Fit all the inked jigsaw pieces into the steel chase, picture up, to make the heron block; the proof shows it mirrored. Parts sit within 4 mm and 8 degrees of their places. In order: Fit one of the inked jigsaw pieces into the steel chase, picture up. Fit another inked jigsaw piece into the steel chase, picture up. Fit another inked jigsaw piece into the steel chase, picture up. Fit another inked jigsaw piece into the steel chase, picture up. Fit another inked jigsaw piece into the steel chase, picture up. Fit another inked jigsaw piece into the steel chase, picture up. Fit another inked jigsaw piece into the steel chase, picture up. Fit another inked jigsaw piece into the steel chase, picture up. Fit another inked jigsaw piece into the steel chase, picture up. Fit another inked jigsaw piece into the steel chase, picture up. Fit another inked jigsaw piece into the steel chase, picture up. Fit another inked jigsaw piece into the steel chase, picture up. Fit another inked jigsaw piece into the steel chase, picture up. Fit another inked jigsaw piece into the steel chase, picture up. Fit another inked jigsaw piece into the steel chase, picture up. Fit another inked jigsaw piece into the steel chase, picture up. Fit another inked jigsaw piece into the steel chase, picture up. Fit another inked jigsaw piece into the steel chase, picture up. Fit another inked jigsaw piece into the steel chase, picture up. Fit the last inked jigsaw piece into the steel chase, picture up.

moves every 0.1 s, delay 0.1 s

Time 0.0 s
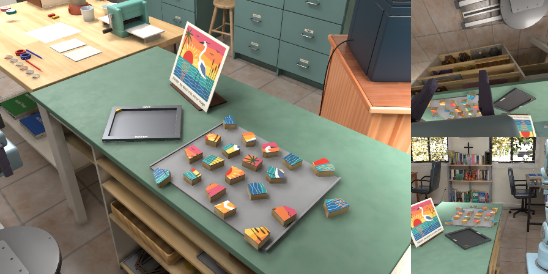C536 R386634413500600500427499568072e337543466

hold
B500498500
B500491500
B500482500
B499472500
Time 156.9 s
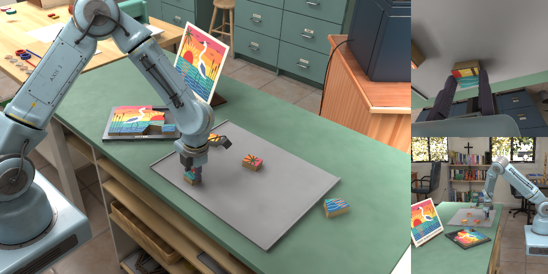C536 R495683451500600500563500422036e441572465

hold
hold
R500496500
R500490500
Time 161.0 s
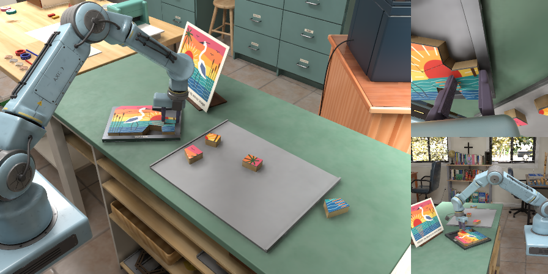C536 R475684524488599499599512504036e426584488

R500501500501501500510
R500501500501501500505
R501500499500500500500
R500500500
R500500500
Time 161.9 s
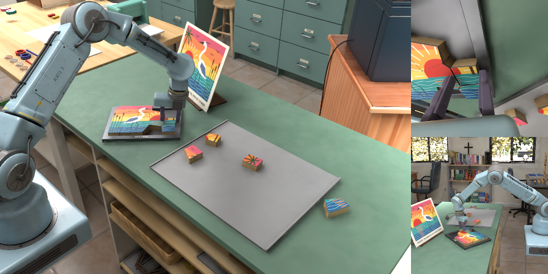C536 R476683524488599500599512503041e426583487

R503482497500501499500
R507479493500503500500
R518482486500507499500
R528488479500510497500
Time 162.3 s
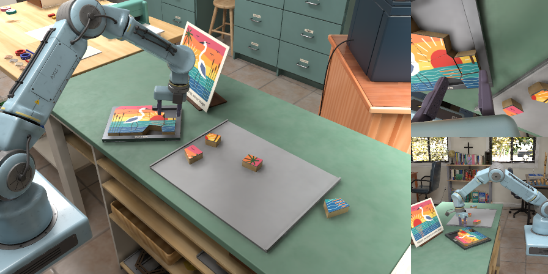C536 R478675522489599501599511500052e426579484

R536494472499513496500
R541498467499515496500
R543501466499516496500
R542501467499516496500
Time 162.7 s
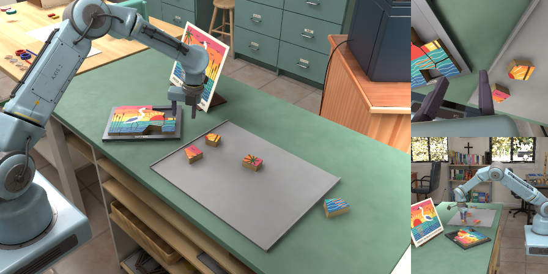C536 R497672507495600501597505476052e433580480

R538503470499514496500
R532505474499512497500
R521507483499508498500
R511510491499504499500
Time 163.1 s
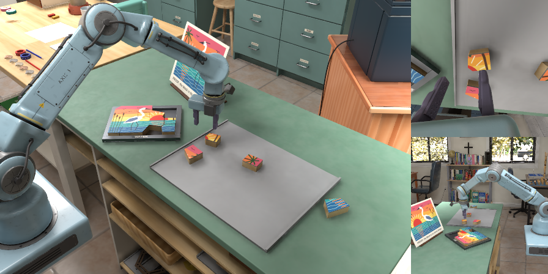C536 R510674497500600500592500460052e441584478

R504509498
R501506499
R500503500
hold
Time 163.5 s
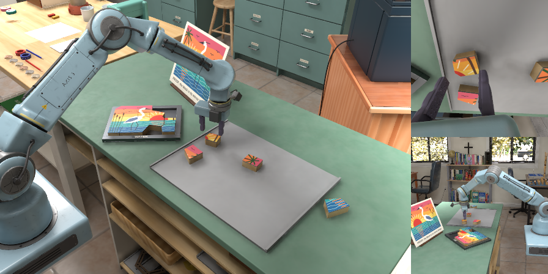C536 R512677496500600500591500458052e442586479

hold
R500500500
R500501500
R500506500
R500511500
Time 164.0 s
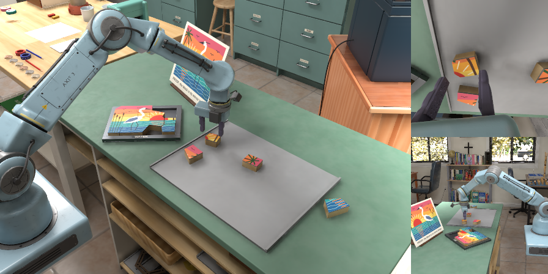C536 R512678496500600500591500458052e443587479

R500511500
R500509500
R499507500
R499505501
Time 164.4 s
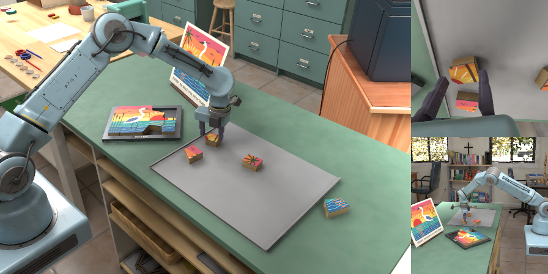C536 R512683496500600500591500458052e443589480

R499502501501500500500
R499501500501500500487
hold
hold
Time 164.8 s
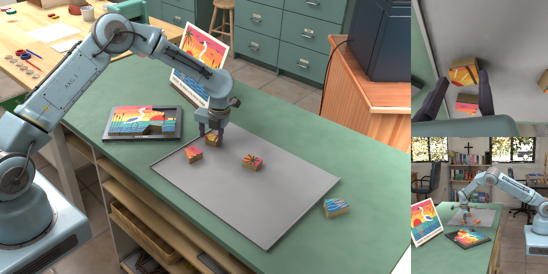C536 R512683496500600500591500458045e444589480

hold
hold
hold
R500500500500500500490
hold
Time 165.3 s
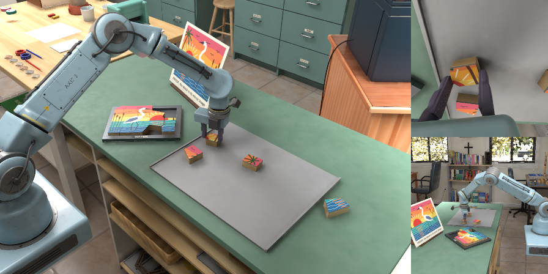C536 R512683496500600500591500458044e443589480

R500499500
R500495500
R500490500
R500483500
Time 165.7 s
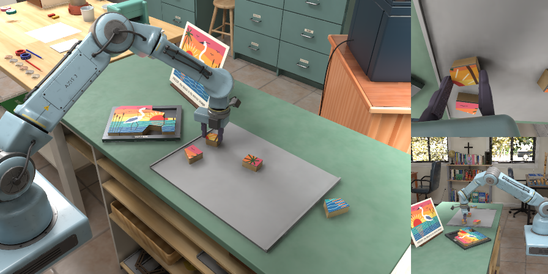C536 R512682496500600500591500458044e443588479

R500479501
R497481503500499500500
R492487508500497500500
R483491518500494501500
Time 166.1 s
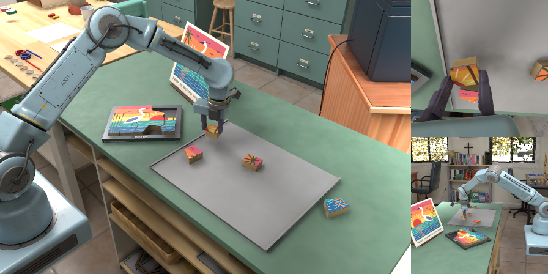C536 R511674497500600501591500459044e440584478

R473494529500490502500
R465497538501487503500
R460500543501485504500
R459500544501484504500
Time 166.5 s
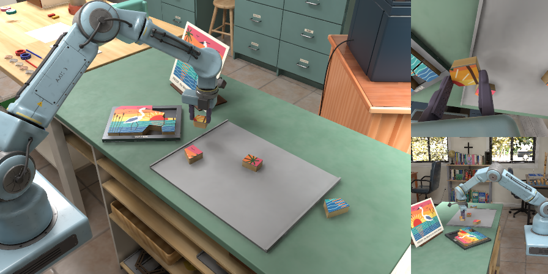C536 R498672511497600501597503475044e432582483

R459500544501484504500
R463501540500486503500
R469504533500489503500
R480507521500492502500
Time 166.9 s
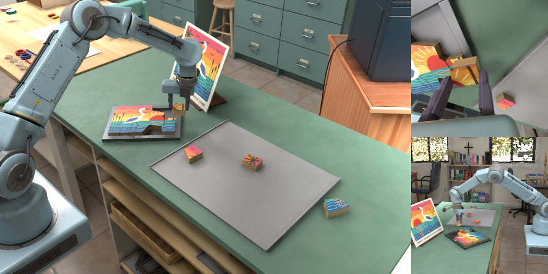C536 R479673530491600500600509499044e424583488

R489508511500496501500
R496507505
R499505502
hold
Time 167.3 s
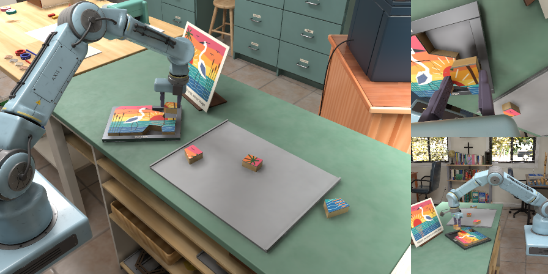C536 R476675533490599500599510503044e424585490

hold
hold
R500503499500500501500
R500506499501500502500
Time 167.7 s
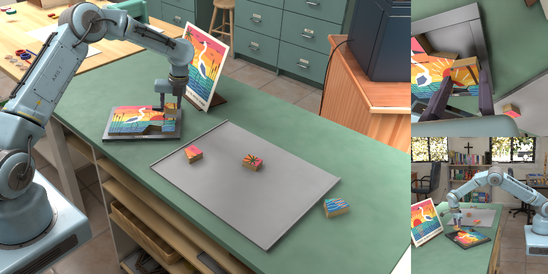C536 R476676533489599500599511503044e424586490

R501510499501500502500
R500512499
R497508499
R495503499
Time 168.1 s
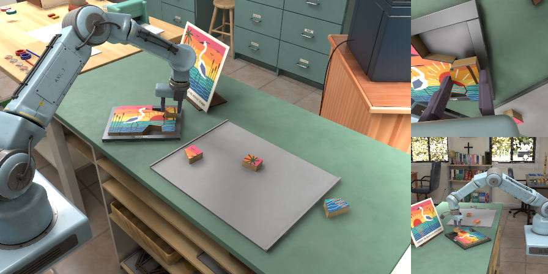C536 R475680533488599501599512503044e425587490

R497502499
R500505499
R500507499
R500507500
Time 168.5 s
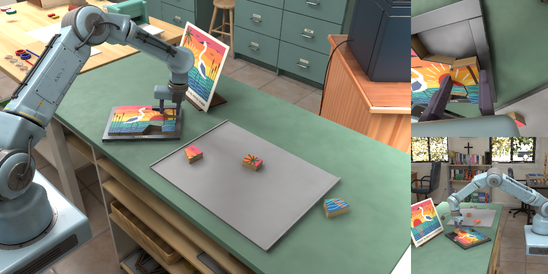C536 R475682532488599501599512503044e425588491

R501506500
hold
hold
hold
R501501500500500500510
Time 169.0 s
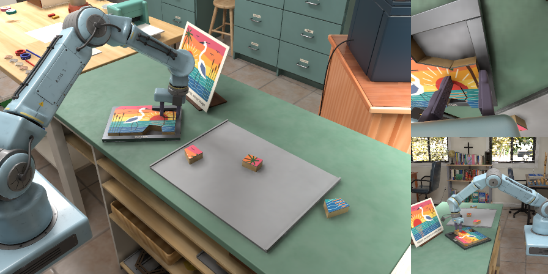C536 R475684532487599501599513502044e426589491

R501501500500500500505
hold
R499500500
R499498500
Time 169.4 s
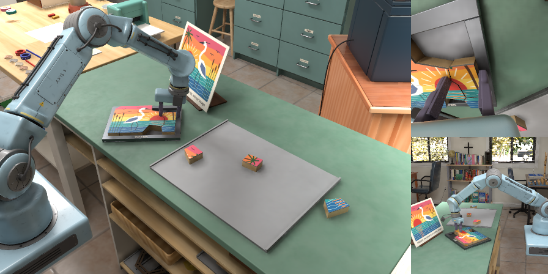C536 R475684532487599501599513502049e426589491

R500496500
R501493500
R501490500
R501484498500501500507
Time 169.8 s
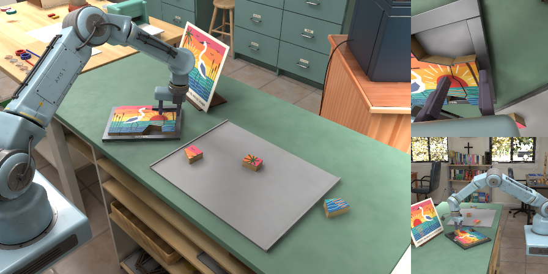C536 R475680532487599501599513502049e425587490

R502478494500503499500
R505479484499507499500
R510485472499513498500
R514492460500518498500
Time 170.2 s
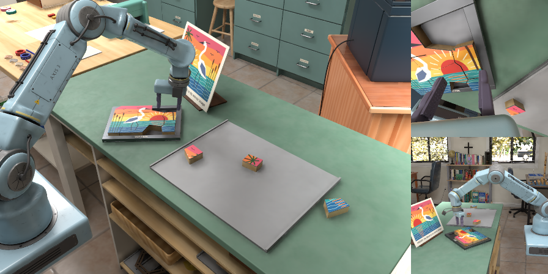C536 R479673523490600502599510487056e423581486

R516496452500522497500e503481482
R519499448499524497500
R519500447498524497500
R518501446498524497500
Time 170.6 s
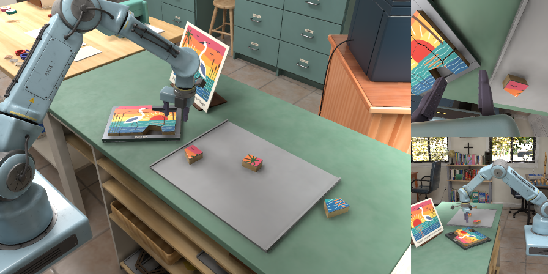C536 R486672503495600503590506457056e425574479

R518500446498524497500
R518501450498523498500
R516504456498520498500
R511507467498515499500
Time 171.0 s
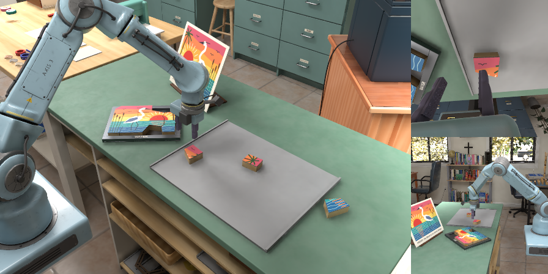C536 R494673481500600501571501429056e429572475

R507509480498509499500
R503510491499504499500
R501508498
R500505500
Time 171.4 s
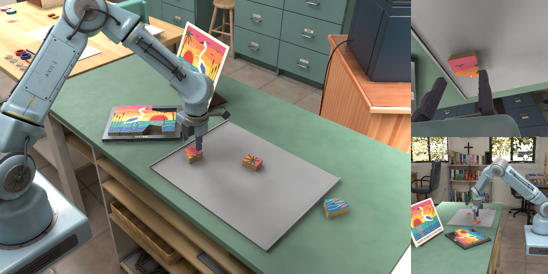C536 R496677476501600500564499423056e431574476

hold
hold
hold
R500506500
R500511500500500501500
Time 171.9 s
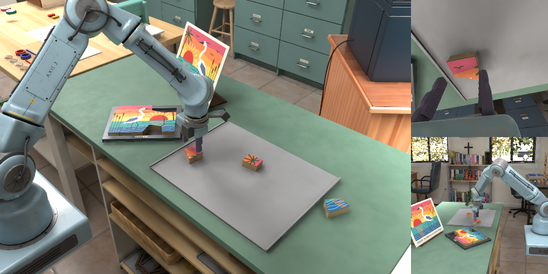C536 R496678476501600500564499423056e432575476

R500512500
R500509500
R500507501
R499505501
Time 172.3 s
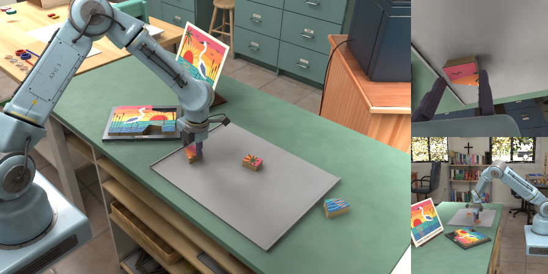C536 R496682476500600500564500423056e434577477

R499502501
R500501501500500500487
hold
R500500500
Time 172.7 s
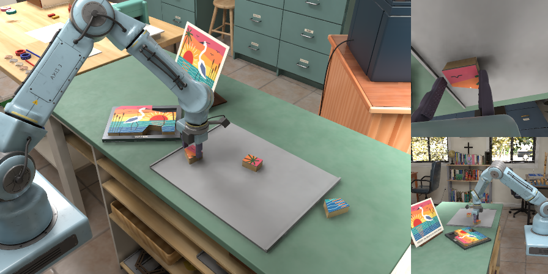C536 R495683476500600500564500423051e434578477

hold
hold
hold
R500499500500500500490
R500495500
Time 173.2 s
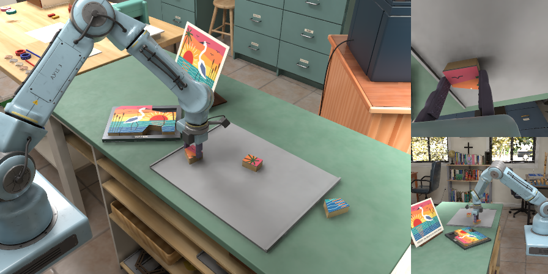C536 R495683476500600500564500423048e434578477

R500490500
R500483499
R499479500
R498481504500499500500
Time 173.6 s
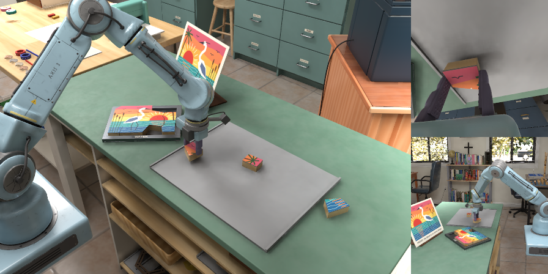C536 R495677476500600500564500423048e431574476

R496487510500496500500
R491492523500491501500
R485495536501487501500
R481498546501484501500
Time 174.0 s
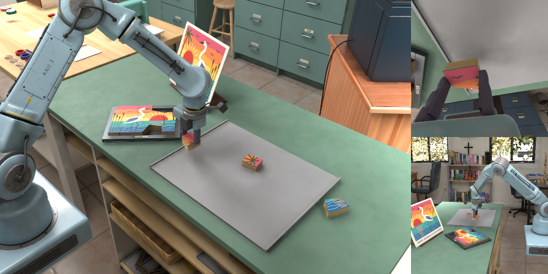C536 R491672486499600500573501432048e426572477

R479499551501481501500
R478500554501480502500
R478500555501479502500
R478499555502479502500
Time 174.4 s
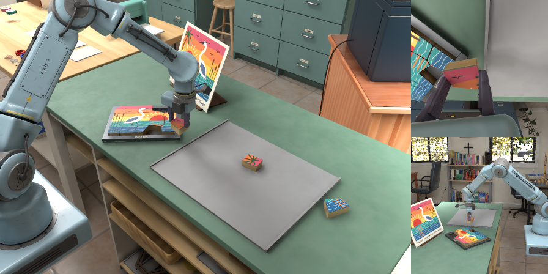C536 R483672506497600501588503453048e420575483

R478500554501480502500
R478500554501480502500
R478500555501480502500
R481501548500482502500
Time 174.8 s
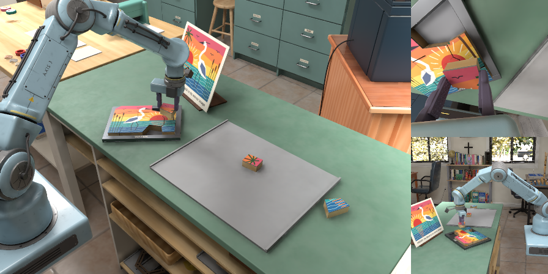C536 R473672530493600501598507483048e417581490

R483504540500485502500
R489507526501490501500
R495507513501495501500
R498506505
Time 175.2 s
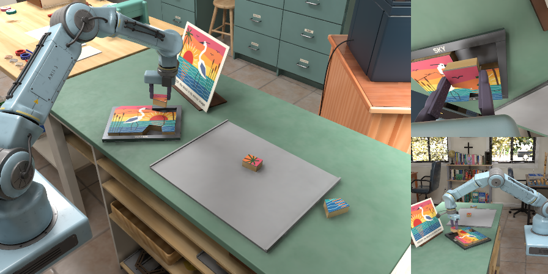C536 R466674545491600499600509503048e417588494

R500505501
R500503500
hold
hold
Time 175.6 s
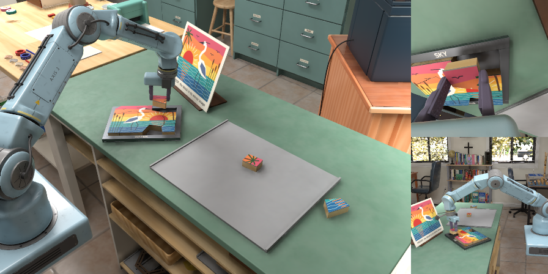C536 R466676546490600500599510504048e418589495

R500503501499499500500
R500507501499498501500
R500511501
R500511500
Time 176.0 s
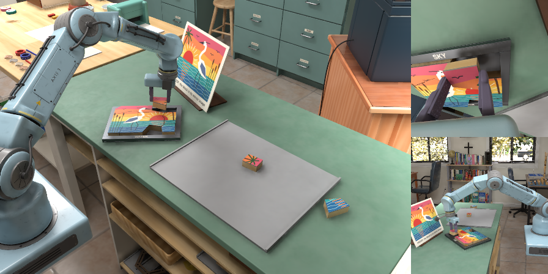C536 R466679546490599498599511505048e419591496

R499508497
R498504495
R498503496
R499505499
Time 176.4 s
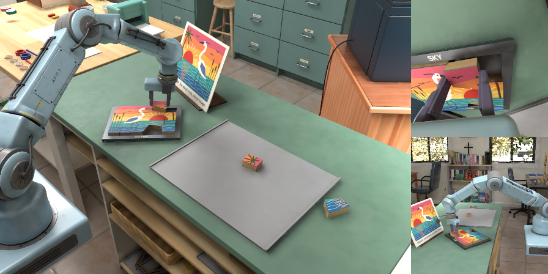C536 R465681545490599499599510505048e418591496

R500507500
R500507500
R499506501
R499503501
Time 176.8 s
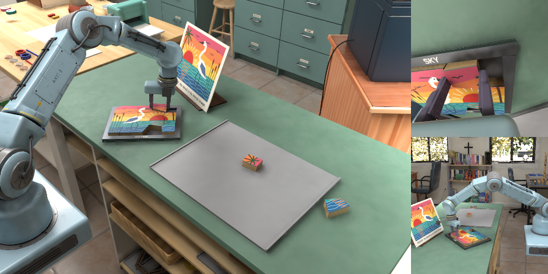C536 R465684545490599498599511505048e419593496

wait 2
R500500501
hold
R500500501500500500510
R500500501500500500505
